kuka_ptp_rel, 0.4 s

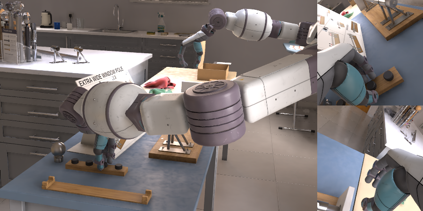R joints 104 72 -70 101 69 -66 31, 771 -458 233, 0 0 -100, 100 0 0, 36, tips 21 29 153, 34 86 155, 9 86 155. L joints 90 60 -73 80 116 -64 -71, 745 363 26, 1 -6 -100, -19 98 -6, 28, tips 21 -34 153, 34 -82 155, 9 -82 154. Torso joints 436. Base. Camera 93 1379 533, 40 -88 -26, -91 -42 3

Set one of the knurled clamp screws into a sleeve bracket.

R: PTP_REL {A1 0.00, A2 -0.04, A3 -0.01, A4 -0.06, A5 0.00, A6 0.00, A7 -0.02}
L: PTP_REL {A1 -0.04, A2 -0.09, A3 0.00, A4 -0.15, A5 0.00, A6 -0.01, A7 -0.07}
L: GRIP(15.5)
L: SET_thumb({thumb_x 0.1, thumb_y -3.7, thumb_z 0.0})
L: SET_index({index_x 0.1, index_y -0.2, index_z -0.8})
L: SET_middle({middle_x 0.0, middle_y 6.2, middle_z 0.1})
